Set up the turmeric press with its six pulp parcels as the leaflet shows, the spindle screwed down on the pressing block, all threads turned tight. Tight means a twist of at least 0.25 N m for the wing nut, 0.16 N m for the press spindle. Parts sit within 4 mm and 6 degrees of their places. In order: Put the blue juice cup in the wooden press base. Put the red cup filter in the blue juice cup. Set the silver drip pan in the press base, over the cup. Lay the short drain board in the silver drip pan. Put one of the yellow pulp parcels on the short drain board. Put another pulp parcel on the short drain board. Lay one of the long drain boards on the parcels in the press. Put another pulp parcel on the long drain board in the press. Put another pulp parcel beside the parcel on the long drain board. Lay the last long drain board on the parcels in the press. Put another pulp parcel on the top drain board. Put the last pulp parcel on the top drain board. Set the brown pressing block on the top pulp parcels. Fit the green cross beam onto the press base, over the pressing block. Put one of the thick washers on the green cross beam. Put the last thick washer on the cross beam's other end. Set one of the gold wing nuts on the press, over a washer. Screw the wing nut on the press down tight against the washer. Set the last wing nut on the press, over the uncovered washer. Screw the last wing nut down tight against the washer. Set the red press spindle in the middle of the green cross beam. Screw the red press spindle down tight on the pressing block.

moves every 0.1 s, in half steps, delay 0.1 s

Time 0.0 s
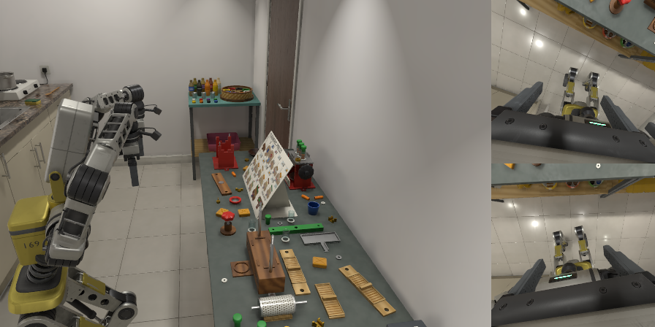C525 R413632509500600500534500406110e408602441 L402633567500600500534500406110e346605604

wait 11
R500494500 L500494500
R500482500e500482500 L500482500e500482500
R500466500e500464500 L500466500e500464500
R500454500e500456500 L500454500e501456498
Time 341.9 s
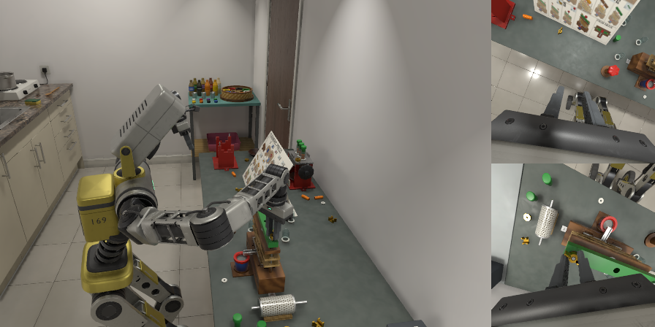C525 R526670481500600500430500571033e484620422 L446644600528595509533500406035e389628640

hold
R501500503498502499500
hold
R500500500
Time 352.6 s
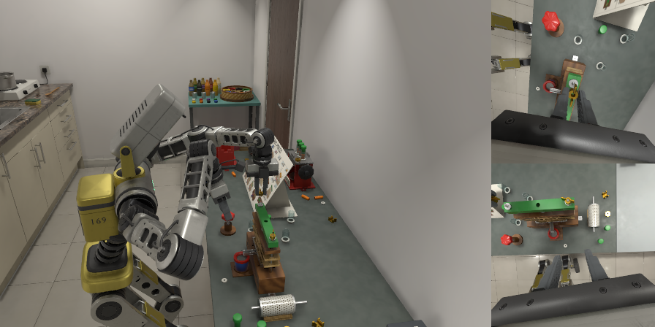C525 R490643472528596509533500405044e468625404 L518661530500600500599500516017e462623572

L499504502500500500500
hold
hold
hold
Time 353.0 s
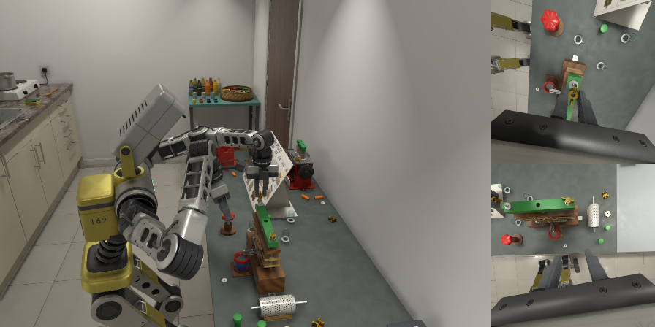C525 R490643472528596509533500405044e468625404 L518662530500600500599500516017e462623572

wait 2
L500514500
L501528503
L501530503
L500524500
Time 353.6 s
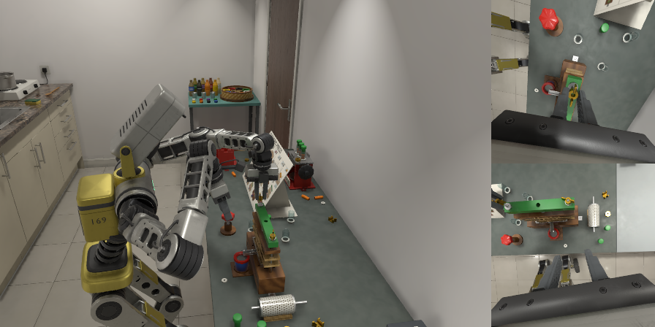C525 R490643472528596509533500405044e468625404 L518666531500600500599500516017e462624573

L500518500
L500514500
L500508500
hold
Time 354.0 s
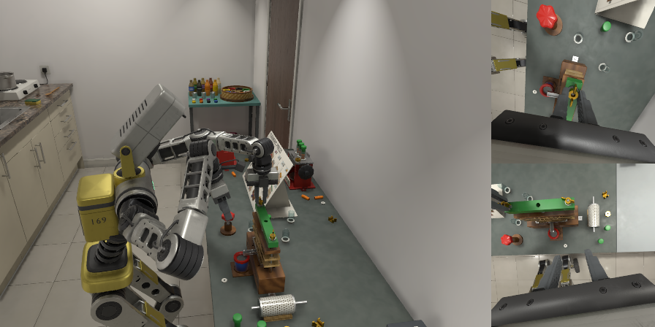C525 R490643472528596509533500405044e468625404 L519669531500600500599500516017e463626575

hold
L500502500500534500500
L499502502500568500500
L499502502502578501500
L499502502502578501500
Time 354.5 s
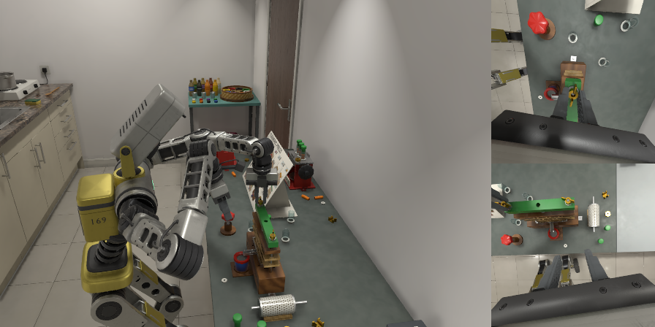C525 R490643472528596509533500405044e468625404 L519669531500600500600500491017e463627575

L499502502500580500500
L499502502499580502500
L499502502501578503500
L499502502502574501500
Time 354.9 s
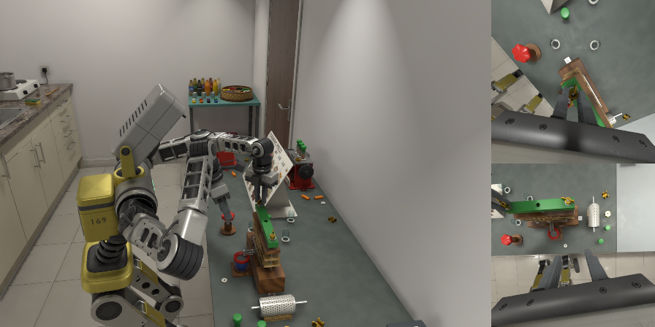C525 R490643472528596509533500405044e468625404 L518669531500600499577500436017e463628575

L499502502500546500500
L499502502500514500531
hold
hold
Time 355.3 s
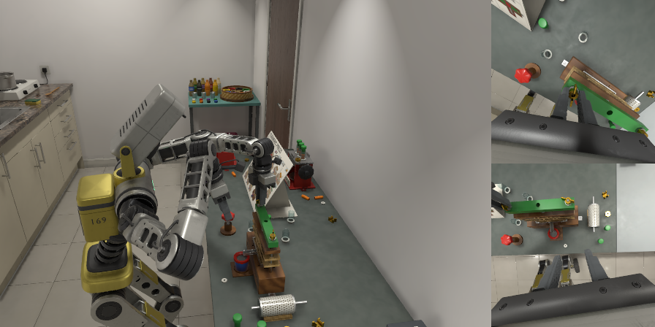C525 R490643472528596509533500405044e468625404 L518669531500600500550500413017e463628575

L500500500500500500500
hold
hold
L501490498
L498480499500496500500
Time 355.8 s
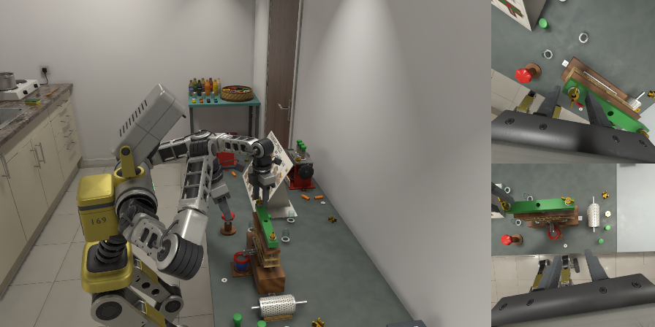C525 R490643472528596509533500405044e468625404 L518669531500600500550500414048e463628575

L480484504500492500500
L463496508500488500500
L461500514500486500500
L466502518500486500500
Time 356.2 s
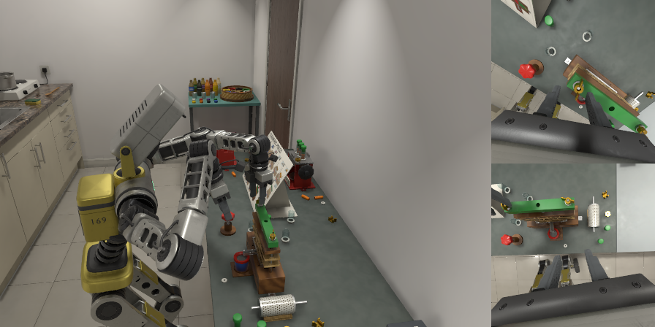C525 R490643472528596509533500405044e468625404 L514667532500600500555500416048e462626579

L478502522500486500500
L487500531500484500500
L501500534500484500500
L513500530501486503500
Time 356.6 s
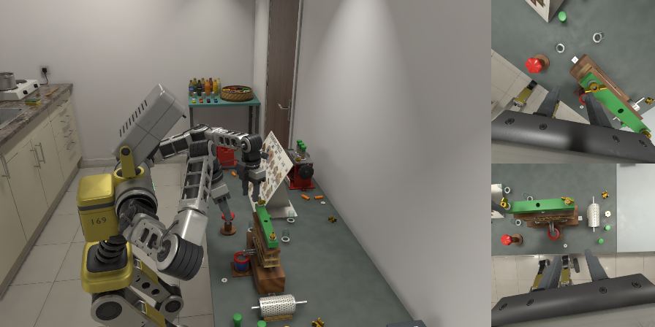C525 R490643472528596509533500405044e468625404 L509667537501600499565499424049e460626589

L524500521501486503500
L530500510502484501500
L531502496501484498500
L527500482501486498500
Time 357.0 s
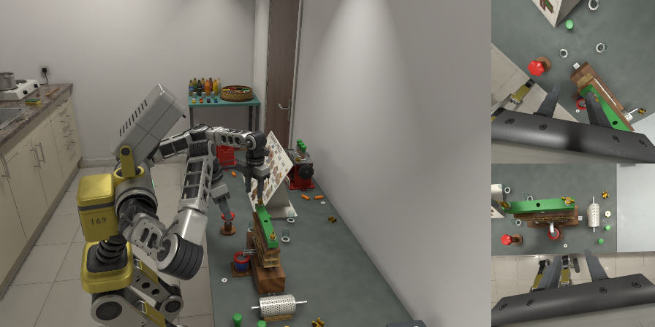C525 R490643472528596509533500405044e468625404 L513667541499600500572500431048e460626587

L520500473500486500500
L514500465500486500500
L499500461501486498500
L483500462499486497500
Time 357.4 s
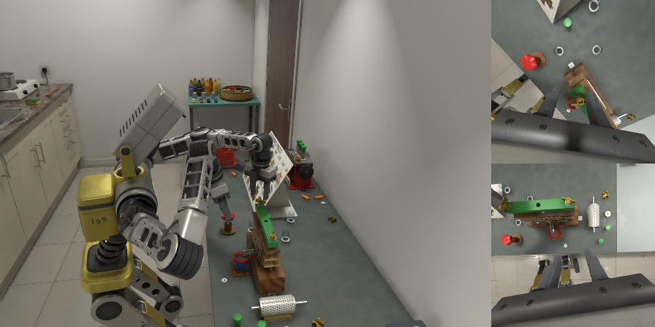C525 R490643472528596509533500405044e468625404 L518667535499600501580501440048e462626578

L473500469498488499500
L466500482500488500500
L465500498500486500500
L467500510497486501500e489490537
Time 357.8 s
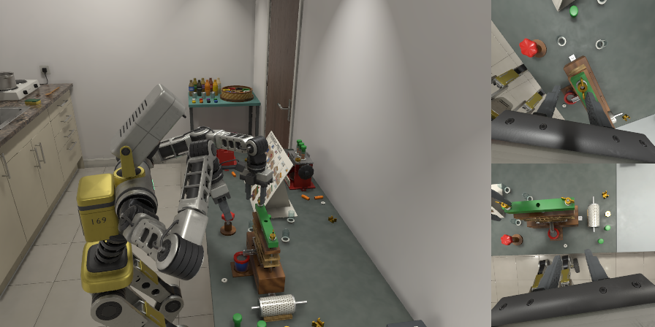C525 R490643472528596509533500405044e468625404 L512667530501600501586500449049e461626581

L474500521499486502500e490492535
L481500530501486503500
L497500533499486502500
L510500531500486500500
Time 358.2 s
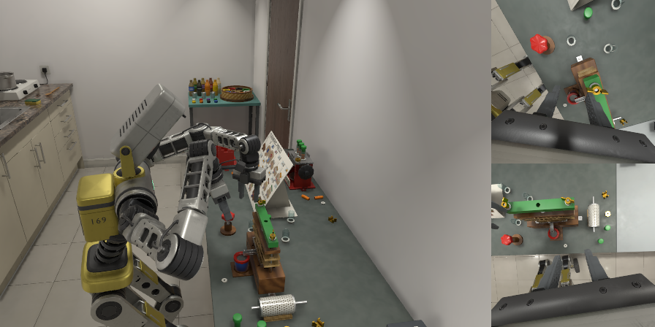C525 R490643472528596509533500405044e468625404 L507667533500600500590500457048e460624587

L521502524502484501500
L529502514500484500500
L533500497500486500500
L532500486500486500500
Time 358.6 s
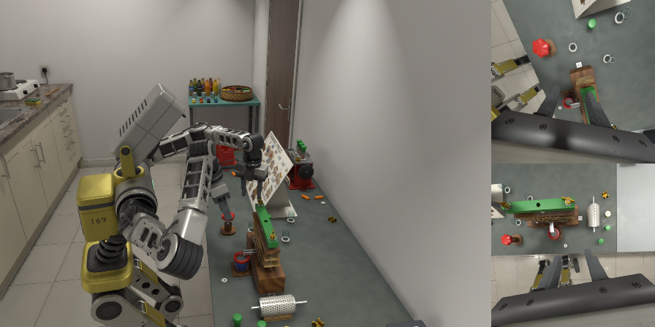C525 R490643472528596509533500405044e468625404 L511667538500600500595500468048e460625587

L527500476501486498500
L518500466501486498500
L503500461501486498500
L488500460498486499500
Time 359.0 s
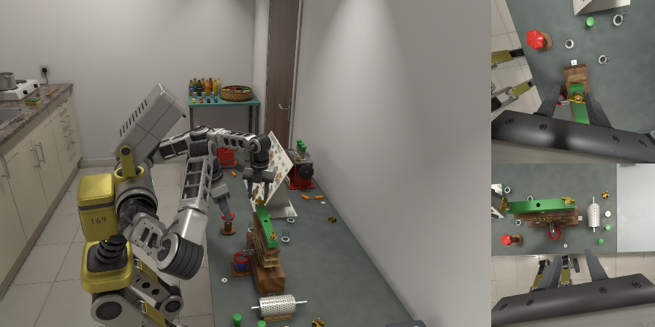C525 R490643472528596509533500405044e468625404 L516667533500600500598500480048e462625577

L477500469498488499500
L473500480500488500500
L481500489
L491500495500498500500
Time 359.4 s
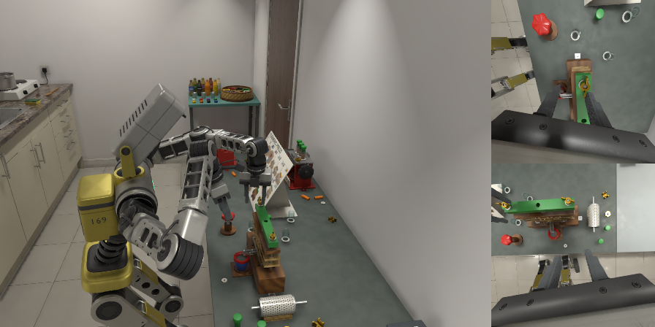C525 R490643472528596509533500405044e468625404 L513667527500600500599500489049e462624577

hold
hold
L484500503499496502500
L470500509499490502500
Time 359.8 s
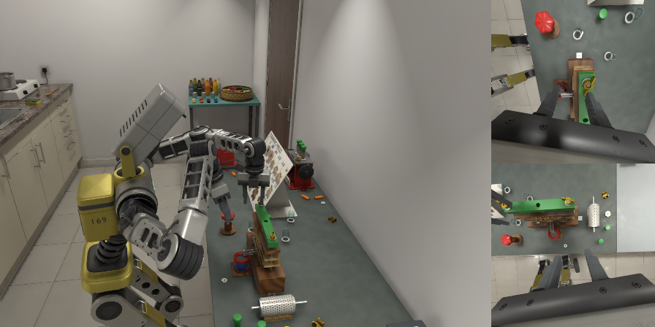C525 R490643472528596509533500405044e468625404 L512667526501600500599499490049e462624577

L471500517500486500500
L480498527500484500500
L496500530499486502500
L508500532501486503500
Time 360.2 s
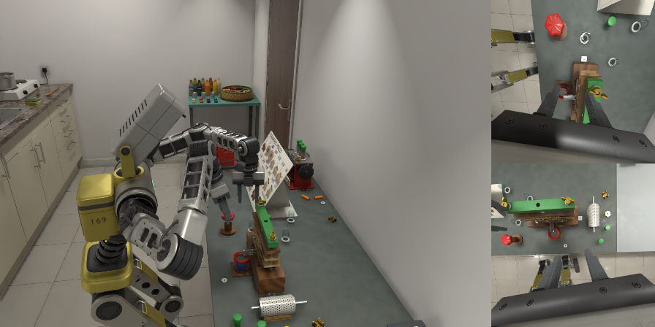C525 R490643472528596509533500405044e468625404 L507667529501600500600499499049e460624584

L519500526502484501500
L528500516500484500500
L533500503500486500500
L535500495501486498500
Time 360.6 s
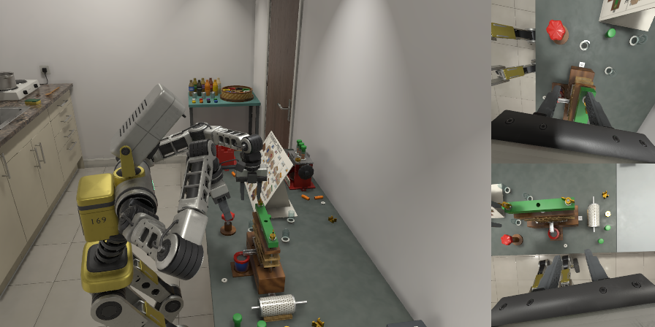C525 R490643472528596509533500405044e468625404 L510667534499600499599501510048e460624585

L532502481501486498500
L522502467501486498500
L509500461501486498500
L497500461500486500500
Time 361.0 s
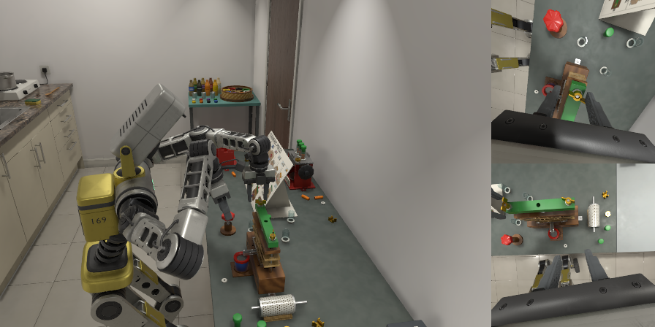C525 R490643472528596509533500405044e468625404 L516667531500600500598500521048e462624577

L482500466500486500500
L472500476500488500500
L469500487498488499500
L465500496497486501500
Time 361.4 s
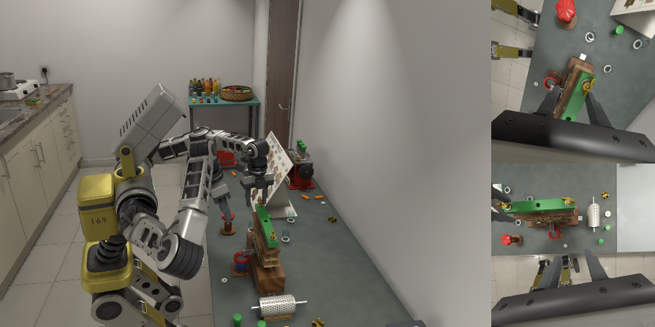C525 R490643472528596509533500405044e468625404 L513668524500600501594499533049e462624575

L470500513499486502500
L479500524500486500500
L491500531500486500500
L503500533501484503500
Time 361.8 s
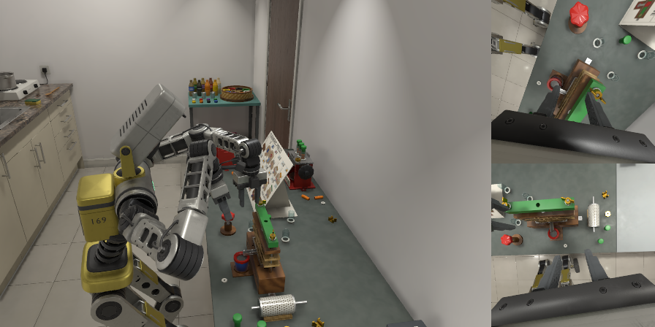C525 R490643472528596509533500405044e468625404 L507668527501600500591499542048e460623582

L516500527501484503500
L527500520500486500500
L535500510501486498500
L540500501503484499500
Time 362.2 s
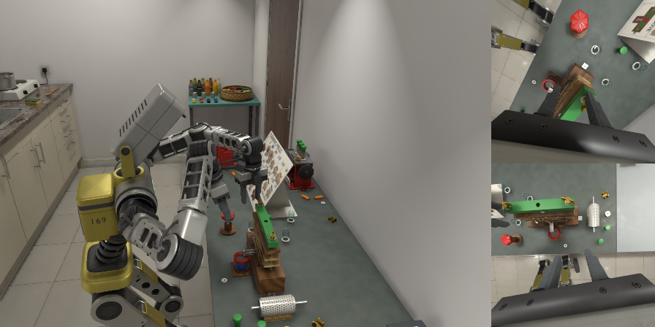C525 R490643472528596509533500405044e468625404 L510667531500600499586501551048e460623582

L533502484500486500500
L526502473501486498500
L514500465501486498500
L502500465500488500500
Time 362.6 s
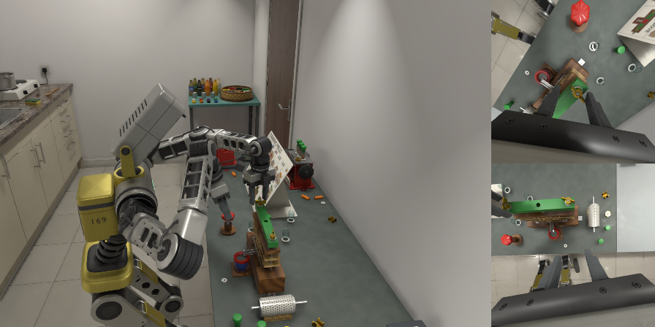C525 R490643472528596509533500405044e468625404 L517668529500600500580500561048e462624574

L497500478500494500500
L497500497
L504502525
L509504548
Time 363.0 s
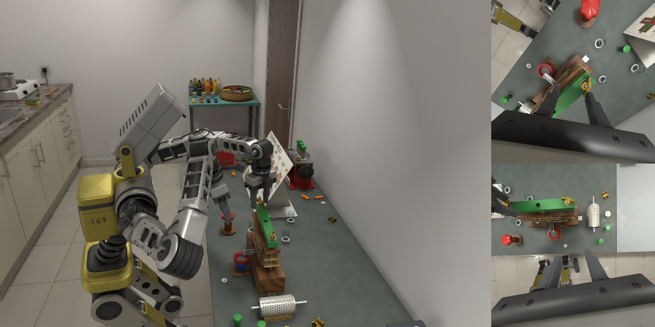C525 R490643472528596509533500405044e468625404 L517668525500600500576500565048e462624571

L508508537
L504512512
L500510500
L500506500
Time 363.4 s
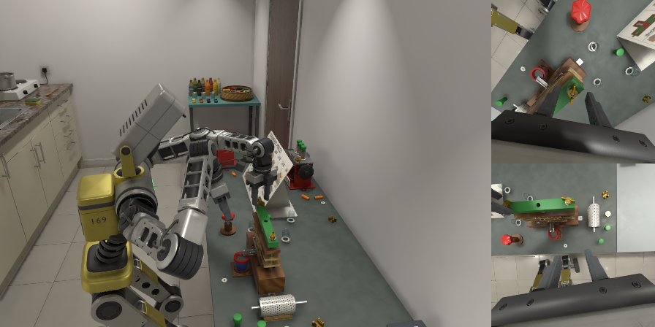C525 R490643472528596509533500405044e468625404 L519670531500600500576500565048e462625575

hold
hold
hold
L500500500500500500495
hold
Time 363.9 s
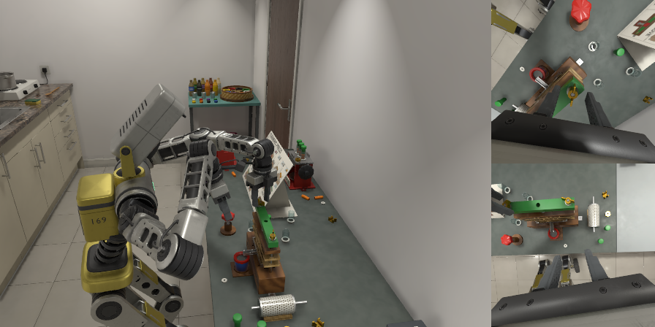C525 R490643472528596509533500405044e468625404 L519670531500600500576500565048e462625575

L500500500500500500495
hold
L500500500500500500495
hold
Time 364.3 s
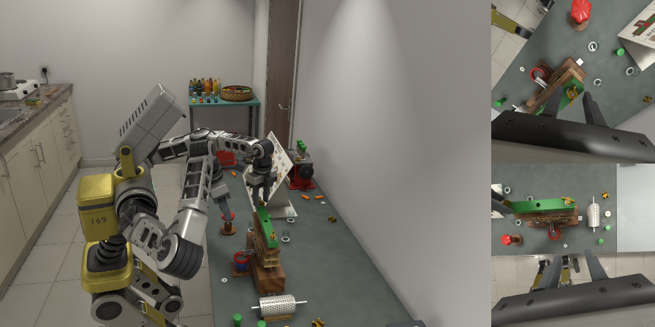C525 R490643472528596509533500405044e468625404 L519670531500600500576500565038e462625575

L500500500500500500495
hold
L500500500500500500495
hold
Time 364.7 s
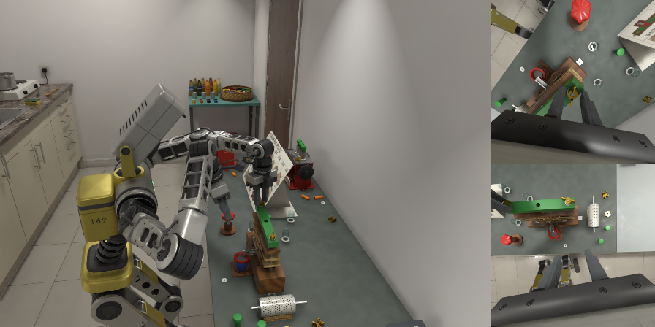C525 R490643472528596509533500405044e468625404 L519670531500600500576500565023e462625575

L500500500500500500495
hold
L500500500500500500495
hold
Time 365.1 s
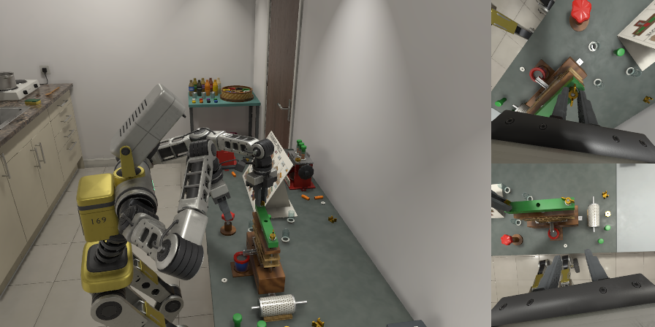C525 R490643472528596509533500405044e468625404 L519670531500600500576500565018e462625575

L500500500500498500495
hold
L500500500500516500500
L500500500500542500500
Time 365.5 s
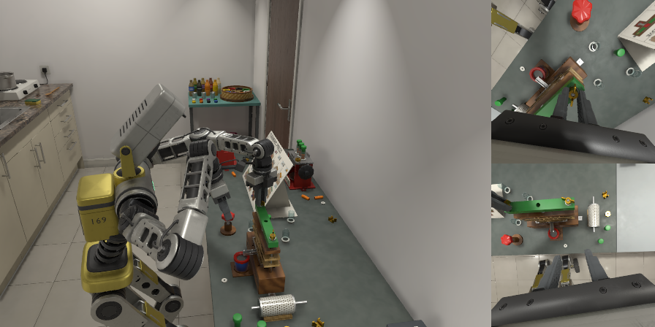C525 R490643472528596509533500405044e468625404 L519670531500600500577500564017e462625575

L500500500500560500500
L500500500500566500500
L500500500500566500500
L500500500500566500500
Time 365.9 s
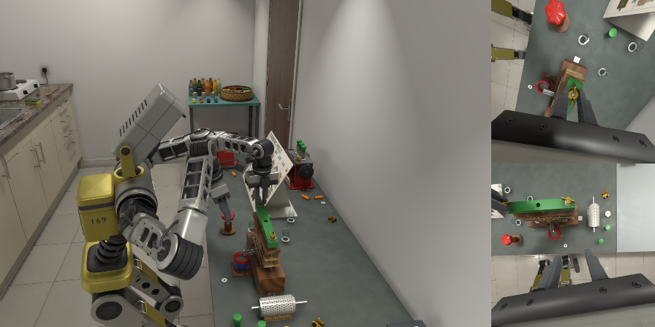C525 R490643472528596509533500405044e468625404 L519670531500600500597500524017e463626575

L500500500500566500500
L500500500500566500500
L500500500500566500505
L500500500500566500500
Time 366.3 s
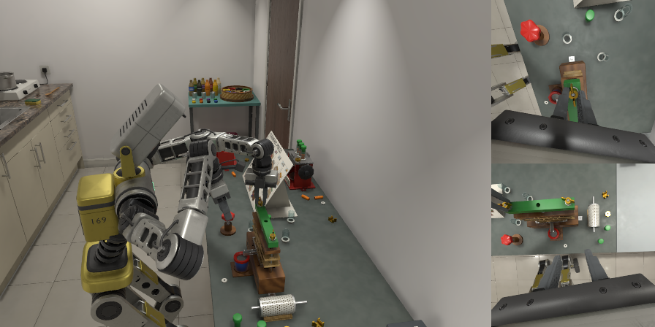C525 R490643472528596509533500405044e468625404 L519670531500600500595500469017e463627575

L502500501500566500500
L500500500500568500500
L500500500500554500500
L500500500500528500500
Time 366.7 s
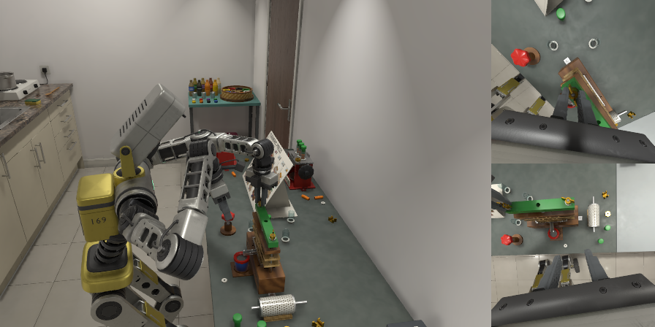C525 R490643472528596509533500405044e468625404 L519670531500600500574500433017e463628575

hold
hold
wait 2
L500500500500504500527
hold
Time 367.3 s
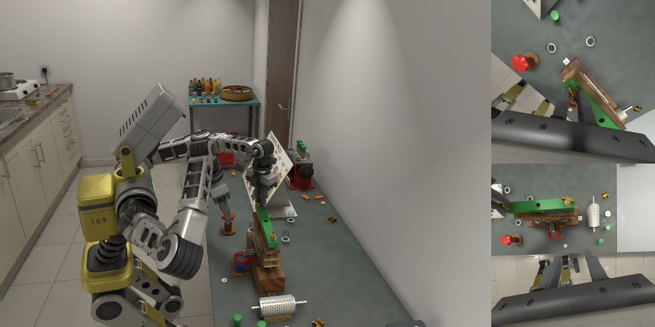C525 R490643472528596509533500405044e468625404 L519670531500600500570500429017e463628575

hold
hold
hold
hold
R500500500500500500534 L500482500
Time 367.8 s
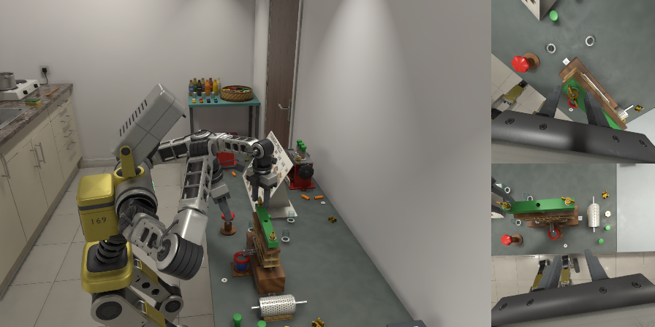C525 R490643472528596509533500405044e468625404 L519670531500600500569500427044e463628575

L499464502
L489458509503500499500
L478464522503504497500
L461474539503506497500
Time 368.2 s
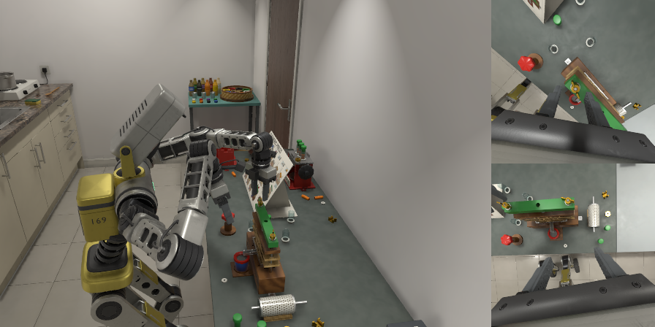C525 R490643472528596509533500405078e468625404 L516662533501600501568500426044e461623578

R499502504 L446480553504508495500
R498510518499502502500e504486508 L434482562504510495500
R500520538499506504500 L430482567506512496500e453472592
R498534561498512506500 L428482568506512496500e441462585
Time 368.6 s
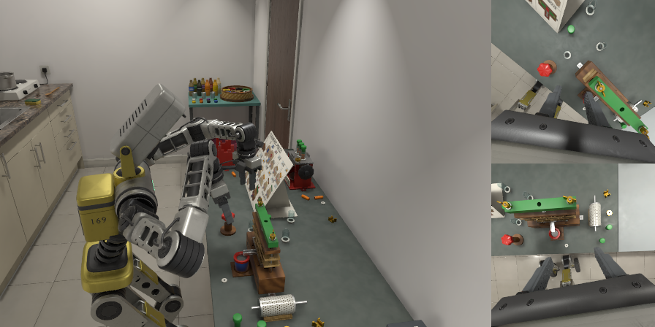C525 R490645476527596508531500405078e470622406 L503658546506600504562500422044e454619598

R499544578498514506500 L428482568504512495500e440476583
R497548588499516508500 L427482570504512495500e439490578
R496550592499516508500 L427482570506512494500
R498550590499516508500 L428482568506512494500
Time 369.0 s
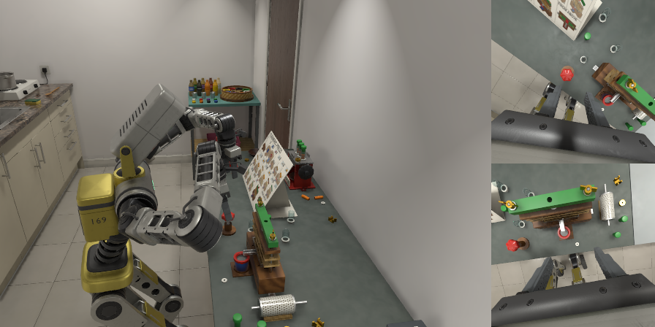C525 R489656495522597504519499402078e480614422 L487654561512599507555500416044e440616615

R496550590499516508500 L428480568504512495500e423494564
R498550592501516509500 L428480568504512495500e410488558
R498548592502516507500 L428482566505512493500e410500553
R498548590502516507500 L428482566505512493500e413516550
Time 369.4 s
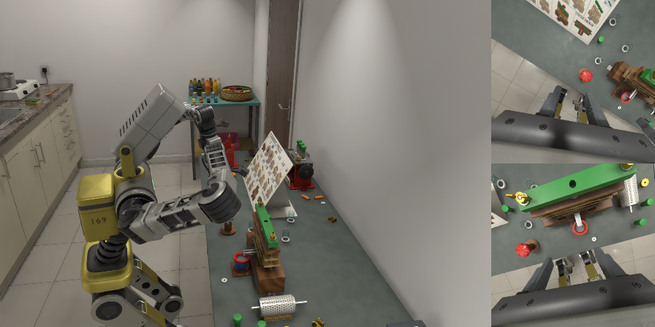C525 R489667515516599501507500400078e490611443 L471650576518598509546500411044e421615629

R498548592501516509500 L430480569504512495500e412524546
R498550592501516509500 L430480567504512495500
R498550592502516507500e511516597 L431482565505512493500
R498550592502516507500e505520595 L437484559504510495500
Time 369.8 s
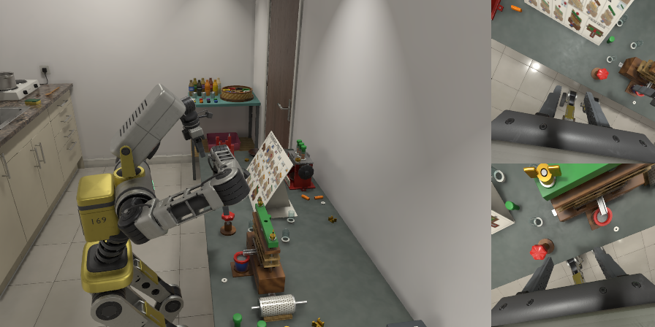C525 R488677533510599499496500400078e494612460 L457646589524597510539500408044e406620636

R496548592501516509500e502528592 L447486549501508496500
R498546586501516509500 L465490534501506496500
R500542580504514508500 L478494520503504499500
R501536564504512506500 L491496507
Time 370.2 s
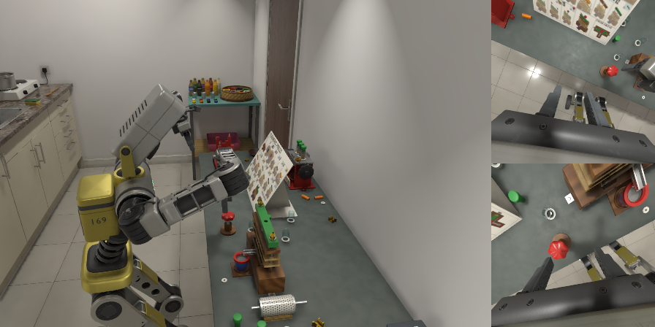C525 R487687552504600498483499401078e494618481 L447643599528596510533500406044e391627640

R500530544503510503500 L497500501500500500500
R500526523501506503500 L500500500
R501524509501504503500
R502514501
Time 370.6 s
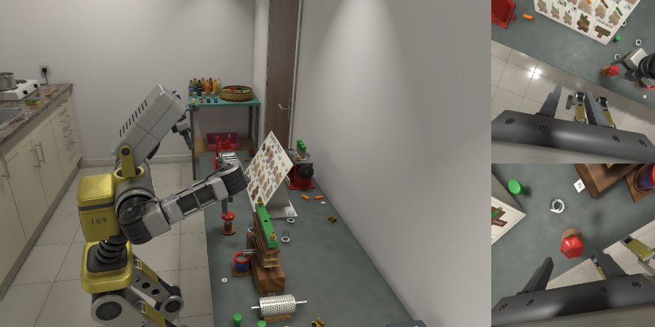C525 R487695561500600500477500403078e493625491 L446643599528595510533500406044e389628640

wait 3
R500500500
hold
hold
R502516501
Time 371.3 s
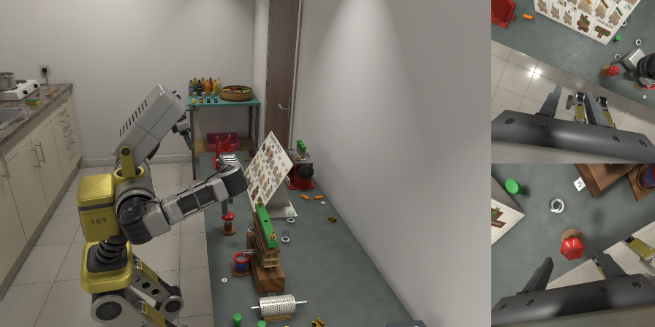C525 R487695561500600500477500403078e493625490 L446643599528596510533500406044e389628640

R503532499500502500500
R502540501
R500540500
R500534500
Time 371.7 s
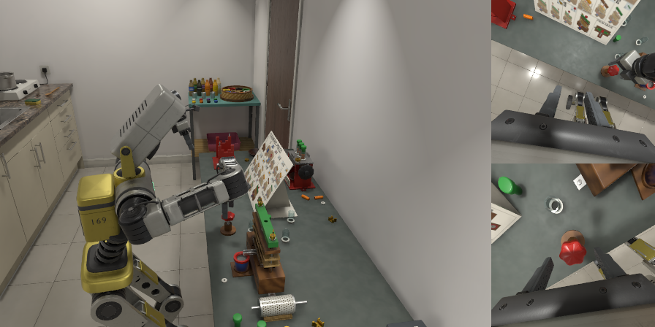C525 R487701561500600500476500403078e494628491 L446643599528596510533500406044e389628640

R500524500
R500512500
hold
hold
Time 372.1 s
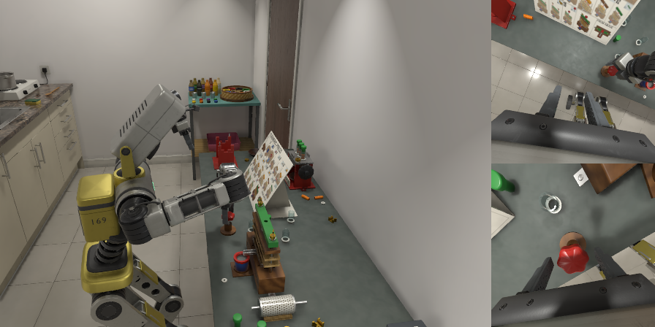C525 R487707561500600500476500403078e494631492 L446643599528596510533500406044e389628640

R500500500500500500495
hold
R500500500500500500495
hold
